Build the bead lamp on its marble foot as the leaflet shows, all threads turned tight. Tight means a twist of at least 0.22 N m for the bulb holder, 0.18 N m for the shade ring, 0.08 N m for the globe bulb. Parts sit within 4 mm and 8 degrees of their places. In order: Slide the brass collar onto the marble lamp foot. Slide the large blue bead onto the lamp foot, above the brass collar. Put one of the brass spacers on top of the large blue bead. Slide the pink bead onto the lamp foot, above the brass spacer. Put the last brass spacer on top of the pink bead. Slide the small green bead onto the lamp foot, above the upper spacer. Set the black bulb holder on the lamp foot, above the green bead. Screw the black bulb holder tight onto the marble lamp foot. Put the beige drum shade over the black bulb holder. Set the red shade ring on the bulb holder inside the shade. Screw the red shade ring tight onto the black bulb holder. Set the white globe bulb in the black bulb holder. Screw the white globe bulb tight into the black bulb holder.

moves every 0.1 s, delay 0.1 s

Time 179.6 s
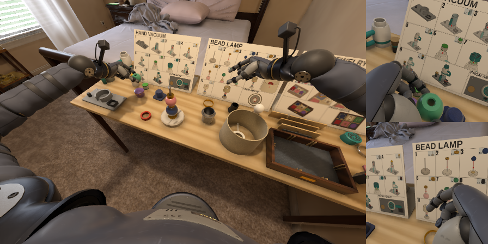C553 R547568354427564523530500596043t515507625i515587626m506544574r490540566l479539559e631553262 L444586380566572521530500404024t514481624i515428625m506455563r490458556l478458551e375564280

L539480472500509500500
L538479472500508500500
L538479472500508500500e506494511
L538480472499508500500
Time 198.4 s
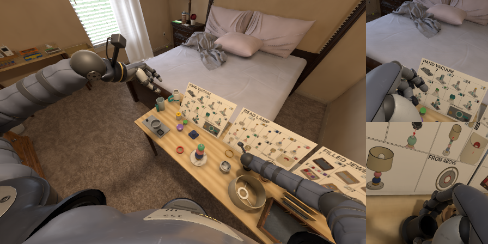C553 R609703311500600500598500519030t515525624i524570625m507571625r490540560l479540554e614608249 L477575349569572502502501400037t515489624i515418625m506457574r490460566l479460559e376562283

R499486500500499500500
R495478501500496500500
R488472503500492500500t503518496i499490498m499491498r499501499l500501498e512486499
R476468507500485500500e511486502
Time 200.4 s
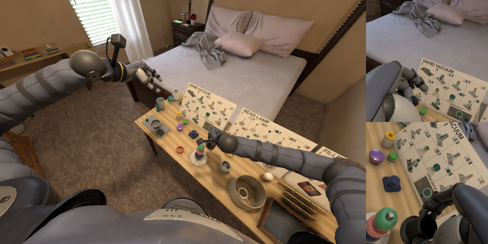C553 R538651326500600500499500600031t515524624i524570625m507570625r490543556l478542551e613592270 L477574349569572502502501400037t515489624i515418625m506457574r490460566l479460559e376562283

R481499503500490501500
R491501501500495501500t501514497i499493499m500494498
Rt501515496
hold
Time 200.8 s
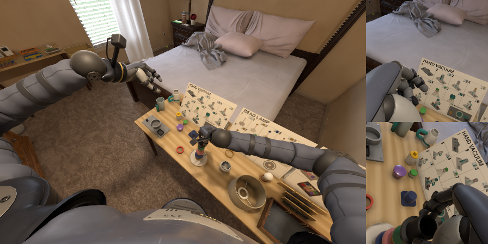C553 R528648328500600500481500598031t515524624i524570625m507570625r490543556l478542551e609591275 L477575349569572502502500400037t515489624i515418625m506457574r490460566l479460559e377562283

Rt501514497
hold
R500504501
R501507501
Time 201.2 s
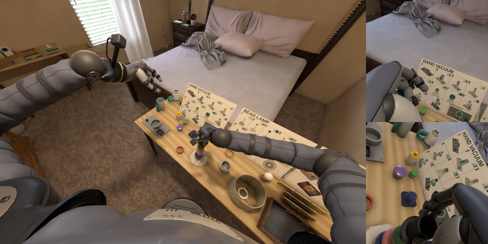C553 R528648328499600500481500598031t515524624i524570626m507570625r490543556l478542551e609591275 L477575349569572502502501400037t515489624i515418625m506457574r490460566l479460559e376562283

R501508500
R501507500
R500506500t501512497
R500505500
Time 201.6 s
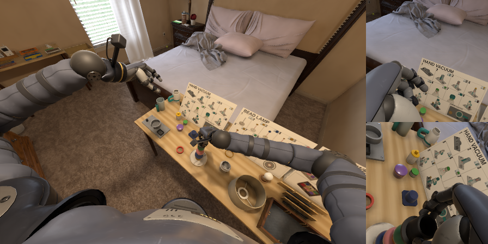C553 R528652328499600500481500598031t515524624i524570626m507570625r490543556l478542551e609592275 L477575349569572502502501400037t515489624i515418625m506457574r490460566l479460559e376562283

hold
Rt502514497
Rt502516496i498493498
hold
R500501500500502500500 L501502500t500502500i500498500
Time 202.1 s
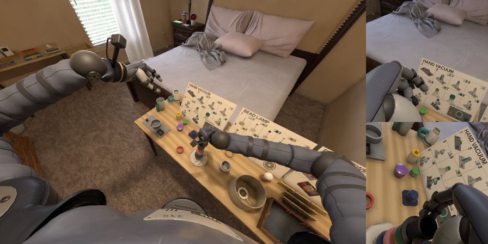C553 R528653328499600500481500598031t515524624i524569625m507570625r490543556l478542551e609593274 L477575349569572502502501400037t515489624i515418625m506457574r490460566l479460559e376562283

R500501500500513499500t502517496i499492498m499493498 L503509499500501500500
R500502500500526500500t502519496i499491498 L505518499500503500500
R500502500500540500500m500492498e470522508 L509532498500506499500
R500501500499549500500 L512544496499508499500
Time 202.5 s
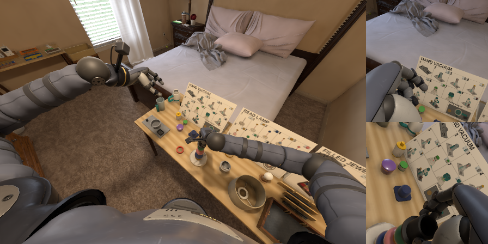C553 R528653328499600501507500600030t515524624i524570625m506570625r490543556l478542551e605597275 L478580349569572500499501400039t515491624i515416625m506457574r490460566l479460559e376563283

R500502500499545499500t502517496m500493498 L513549496499510499500
R500502500500534499500t502512497i499493498m500495498 L513550496498512499500
R501502500500519499500t501504499i500498499m500498499 L514551495498512499500
Rt501499500i500501500m500501500 L514551495498511499500
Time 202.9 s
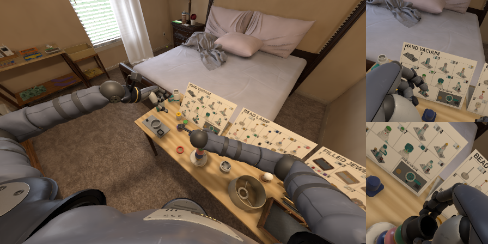C553 R529653328499600501561500579031t514524624i524570625m506570625r490543556l478542551e590606278 L484601346569571486482498402039t515491624i515416625m506457574r490460566l479460559e379570284

Rt501498500i500503500m500502500 L515551495498511499500e512517509
R501501499500499500500t501497500i500504500m500503500 L515550496498511499500
R500501500500488500500t500497500i500504500m500504500e512492501 L515550497498510499500
R500500501500475500500t500494500i500505500m500505500r500498504l500499504 L515551497498509499500
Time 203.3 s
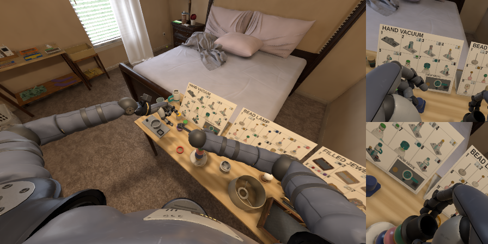C553 R528653328500600500560500580037t515521624i524573625m506573625r490543556l478542551e588607278 L490624343567569472466496406039t515491624i515416625m506457574r490460566l479460559e383578287

R501499501500462500500t500496500r500499503l500499503 L516550498499508498500
R501499499500452500500r500498507l501498505e542473492 L516550497499507498500
R501499499500447500500m500501501r500499504l500500503 L516551497500505499500
R501499499499446500500r500500504l500500503 L516551497500504499500
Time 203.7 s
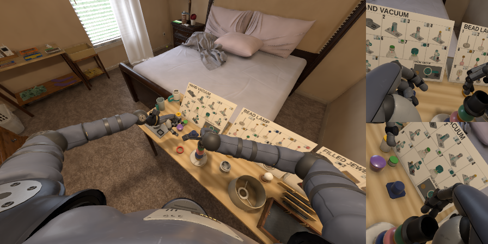C553 R528653328501600500504500600046t515517624i524577625m506577625r490541561l478540555e601599276 L497646342565566463455494411039t515491624i515416625m506457574r490460566l479460559e393591290

R500500499499447501500r500500502l500500503e529463498 L516549497500503498500
R500499500500449501500r500500502l500500502 L515547496501503498500
R500498501500458501500r500500502 L512540496
R500499501500468502500r500500502l501500501e501464516 L509531497501501499500
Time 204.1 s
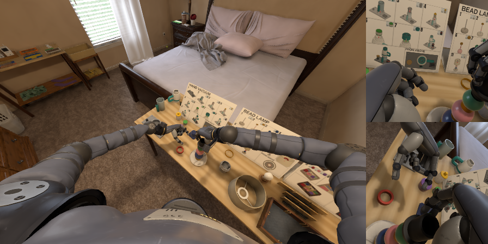C553 R528653328501600500433501575046t515516624i524577625m506578626r490541565l478540558e613583276 L504667340565564459450496413039t515491624i515416625m506457574r490460566l479460559e405606288

R499499501500472501500r500499501 L508525498
R500499501500473500500 L508524498502501500500
R501499501500474500500l500499501 L508524498502501500500
R501499502500475500500e494502505 L508525498501501499500
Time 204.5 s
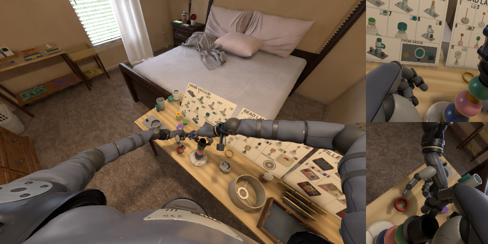C553 R529653328501600500409501541046t515516624i524577625m506578626r490540566l479540559e612570283 L508678339565564460449498414039t515491624i515416625m506457574r490460566l479460559e414614285

R500499501500474501500e496520498 L508525498
R499500499499473501500e494528496 L508525497501501500500
R500500499500465500500e485528502 L510530497501502500500
R500500499500455500500 L512538497500503499500
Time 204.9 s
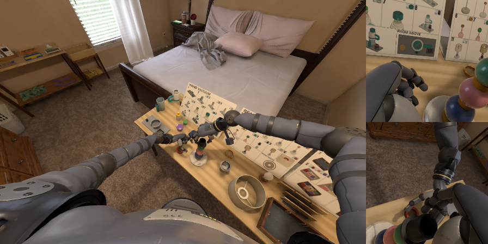C553 R528653328500600500400500501046t515516624i524577625m506578626r490540566l479539560e609575284 L511689338565564459447499415039t515491624i515416625m506457574r490460566l479460559e424620283

R499500500500449500500 L513534494500503499500
R499500501500447500500 L514523492
R499500500500447499500e454497527 L513515492
R499500499500447499500 L514510490500501500500
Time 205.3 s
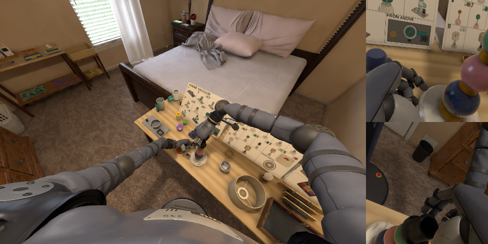C553 R528653328499600500426499432046t515516624i524577625m506578626r490540566l479539560e596581290 L517702335565563457444500417039t515491624i515416625m506457574r490460566l479460559e442623283

R499499500501446499500 L510508492
R500500500501446499500e455489518 L506507496
R501500501501446498500 L502507500
R502500501501446498500t500502500i500499501m500498500e467486511 L500506501
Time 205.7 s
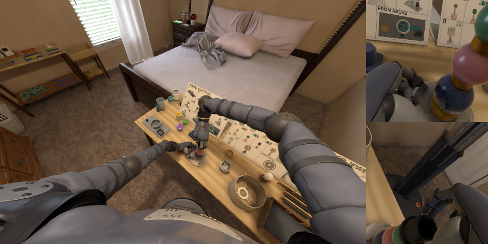C553 R528653328498600500498500400046t515516624i524577625m506578626r490540566l479539560e577578299 L521706333564563456444500417039t515491624i515416625m506457574r490460566l479460559e449624284

R501500501501453498500t500505500i500496501m500494500 L500505499
R501500501501464499500i500495500 Lt499499500i500499500
R501500501500478499500t500505500i500494500m500494500
R502500501500491499500t500504500i500494500m500495500 Lt498499500i499499500
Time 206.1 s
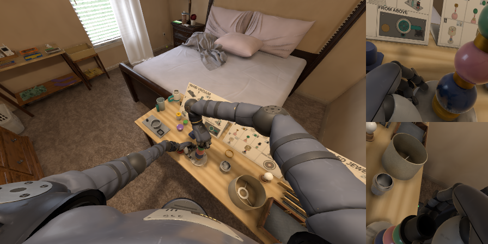C553 R528653328499600500557500418037t515520624i524573626m506572626r490540566l479539560e567574303 L522706333565562456444500417040t517491624i516416625m506457574r490460566l479460559e454622286

Rt500501500i500499500m500499500
Rt500507499i499497499m500497499r500500499l500500499 Lt497498501
Rt501515496i499494498m500494497r500500497l501500497 L500503498500499501500i498498500
Rt501520495i499491498m499492497 Lt496498500
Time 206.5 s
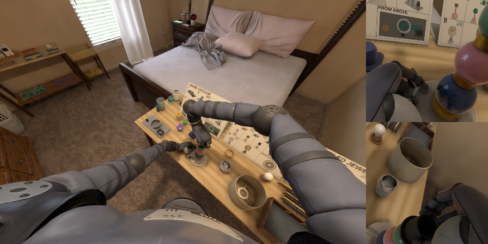C553 R528653328500600500560500420033t515522624i524570625m506569625r490540565l478539559e566574303 L521706333565562456444500417040t517491625i516417626m506457574r490460566l479460559e453622286

R501500501r500500497l501501497 Lt496500500
R502500501t502520495i499490498m500491497r500500497l501501497 Lt498497500i499504500
Rr500500497 Lt499492499i500509499m500500497r500500497l500500498
Rt502519496r500500497l500500498 Lt499488499i500513499
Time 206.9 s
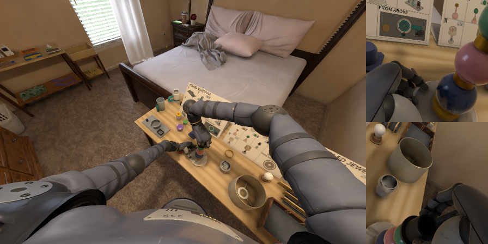C553 R528653328500600500560500420031t515523624i524569625m506568625r490540561l479540555e566574303 L521706333565563456444500417040t516491625i516417626m506457574r490460566l479460559e452623285

R502500501t502518496i499492498m500492498r500500497l500500498 Lt499489499i500511499m500500497r500500497l501500497
Rt502517496m500493498l500500498 Lt499495500i500504500m500500497r500500497
R502500501500504500500t502515496i499494498m500494498r500501498l500501498 Lt498502500i499498500m500500497l500500498
R502500501500515500500t502513497i499494499 Lt498504500i499497500m500500497r500500497l500500498
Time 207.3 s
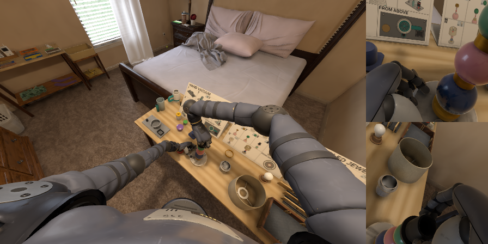C553 R528653328500600500559500419031t515523624i524569625m506568625r490540558l479540553e566574303 L521706333565563457444501417028t517483624i516423625m506456569r490460562l479460556e452623285

R502500501500528500500l500501499e508504498 Lt498505500i499497500r500499498l500499499
R502501500500542500500t503514497r499501499l500501499 Lt498506500i499496500m500500501r500499500
R501501500500551500500t503513497 Lm500500502r500500502l500500501
R502500501500554500500e535507490 Li499495500m500500503l500501502
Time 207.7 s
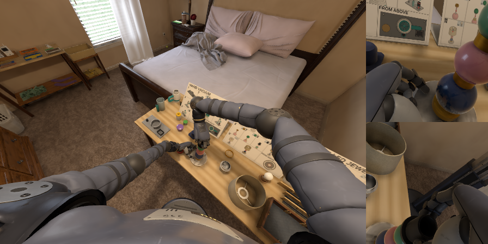C553 R529653328500600500515500401031t514523624i524569625m506569625r490541557l478541551e570576302 L522706333565563457444501417030t517485624i516422625m506456568r490459560l479460555e453623285

R502501500500555501500r500502499 Lt498505500r500500502l500501502
R502501500500556501500t504513498i499495499e548504483 Lm500500502r500500502l500500502
R502500500500556501500 Lm500500502
R502500500500555500500 Lr500500502
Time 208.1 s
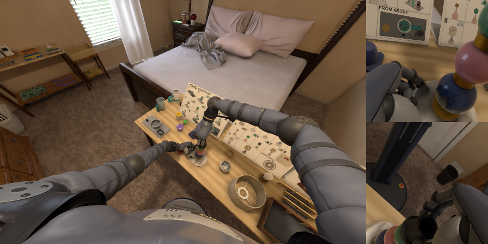C553 R529653328501600500438501421031t514523624i524569625m506569625r490543556l478542551e587578296 L522706333565563457444501417032t517486624i516422625m506457571r490459563l478460557e452623285

R502501500500555501500m499494499e545497475 Ll501500501
R501501500500554501500 Lm500500501
R501501500500551501500t504511498m500495499e533486480
R501501499500540501500t503509498 L500503499
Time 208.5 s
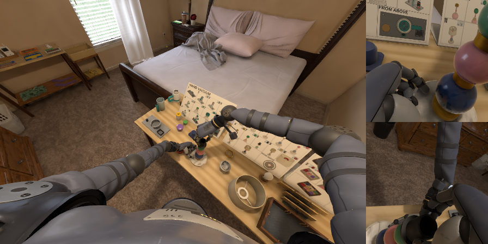C553 R529653329501600500401501489031t515523624i524570626m506569625r490543556l478542551e605577287 L521706333565563457444500417032t517486624i516421625m506457572r490459565l479460558e452623285

R501501499500530501500
R501501500500526500500t503508499i499495499e507482500
R501501499500525500500m500496499e503480503
R500501498500524501500t502509498m500495498
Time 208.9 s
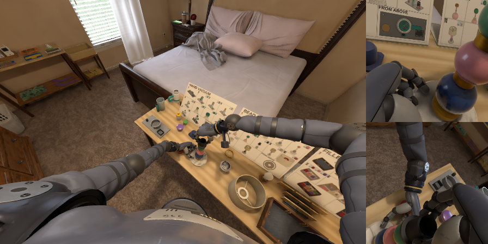C553 R529653329501600500406501534032t516523625i524570626m506569625r490543556l478542551e611570284 L522706333565563457444500417033t517487624i516422625m506457573r490459565l479460558e452623285

R500501498500525501500
R500501499500526500500
R500501499500526500500t503510498
R500501499500532500500t503513497i500493498m500493498
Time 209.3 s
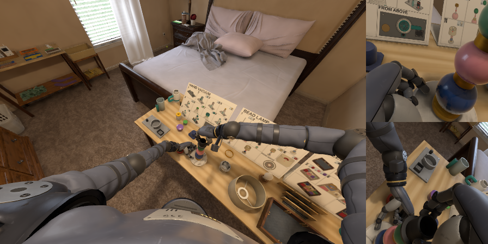C553 R529653328500600500425500566032t515523624i523570626m506569625r490543556l478542551e613573281 L521706333565563457444500417033t517487624i516422625m506457573r490459565l479460558e453622285

R499501499500543500500t503514497e492537490
R499501500500552500500
R499500500500555500500t503514497i499492499e471537503
R499500500500555500500t503515497m499492498
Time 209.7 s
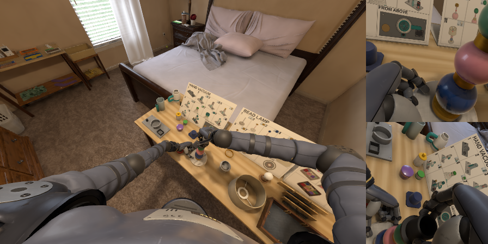C553 R529653329500600499481501598031t515523624i524570625m507569625r490543556l478542551e610588277 L521706333565563457444500417033t517487624i516422625m506457573r490459565l479460558e452623285

R499501501501555500500i498492498e456531511
R499501500500551499500t503514497i498493498m500493498
R499500500500541499500t503513497i499495498m500495498
R499500500500528499500t502507498i500497499m500497499
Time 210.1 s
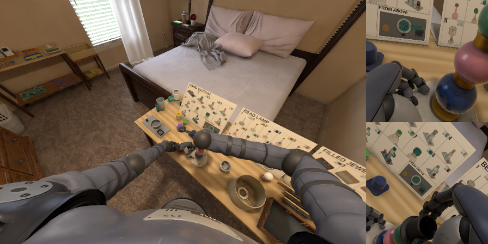C553 R529653328500600500555500584031t515523624i523569625m506568625r490543556l478542551e594601280 L522706333565563457444500417033t517487624i516422625m506457573r490459565l479460558e453623285

R499500500500513500500t500501500i500499500m500499500
Rt500498500i500501500m500501500
Rt500497500i500502500m500502500
Rt501496500i500503500m500503500
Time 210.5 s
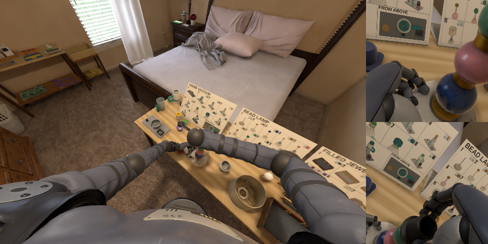C553 R529653328500600501568500573034t514521624i524571625m506570626r490543556l478542551e587605281 L521706333565563457444500417033t517487624i516422625m506457573r490459565l479460558e452623285

Rt500494500i500506500m500507500r500499502l500499501
Rt500496500m500507499r500500504l500499503
Rt500498500m500504500r500499504l500499503
Rr500498506l501499506
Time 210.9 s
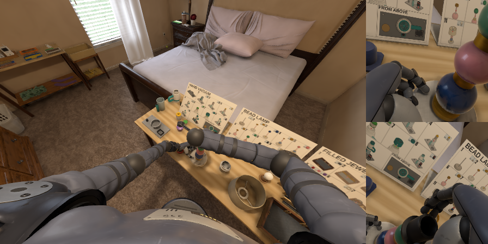C553 R529653328500600500568500573046t515516624i524577625m506577625r490542559l478541553e587605281 L522706333565563457444500417033t517487624i516422625m506457573r490459565l479460558e453623285

hold
Rr500499505l500500503
Rr500500502l500500502
R501501501500495500500r500500502
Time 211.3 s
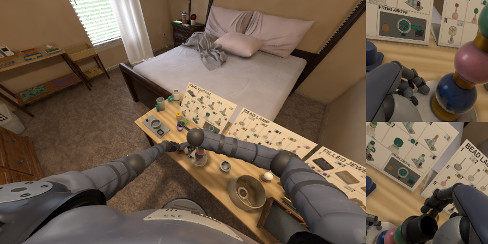C553 R529653328500600500568500573047t515516624i524577625m506577626r490540565l478540558e587605281 L522706333565563457444500417033t517487624i516422625m506457573r490459565l479460558e453623285

R501501501500483500500e516490500
R501500501500469500500t500501500
R501500501500457500500l500499500
R501500500500449500500e542472491
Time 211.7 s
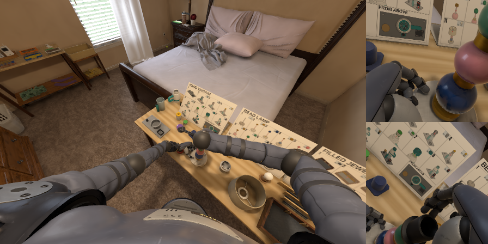C553 R529653328500600500541500591046t515516624i524577625m506577626r490540566l478540559e594601280 L522706333565563457444500417033t517487624i516422625m506457573r490459565l479460558e453623285

R500500500500446500500
R500500500499446501500e535465493
R500500500499446501500
R500499501500451501500
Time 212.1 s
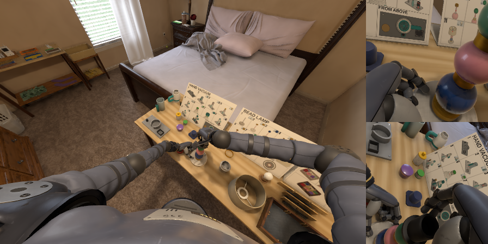C553 R529654328501600499463501593046t515516624i524577625m506577626r490540566l478539559e609588277 L521706333565563457444500417033t517487624i516422625m506457573r490459565l479460558e453623285

R500499501500461502500e507464511
R501499501500469501500
R500500501500472501500
R500500502499474501500
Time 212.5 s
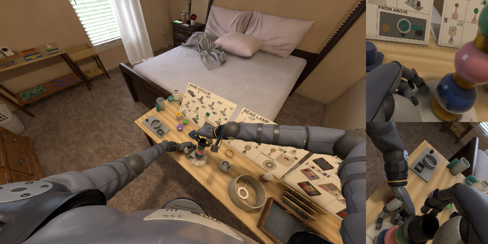C553 R529653328501600500419501558046t515516624i524577625m506577626r490540566l478539559e614573281 L521706333565563457444500417033t517487624i516422625m506457573r490459565l479460558e452623285

R501499503500476500500
R501499503500477500500e496502503
R500500501500477500500e500522495
R500501500500476500500e498531493
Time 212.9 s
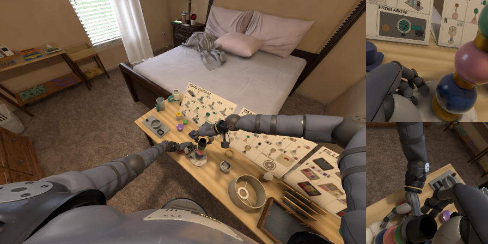C553 R529653328501600500403501526046t515516624i524577625m506577626r490540566l478539559e610565286 L522706333565563457444501417033t517487624i516422625m506457573r490459565l479460558e452623285

R501501500500467500500e490533497
R501501500499456500500
R499500501499449500500
R498500501500447500500
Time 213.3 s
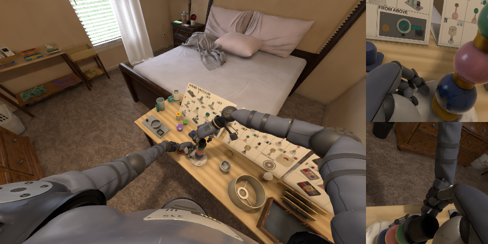C553 R529654328500600500404500471046t515516624i524577625m506577626r490540566l478539559e605578286 L521707333565563457444500417033t517487624i516422625m506457573r490459565l479460558e453622285

R499500501500446500500e455500526
R500500501500446500500
R501500501500446499500
R501500501501445499500e454491518
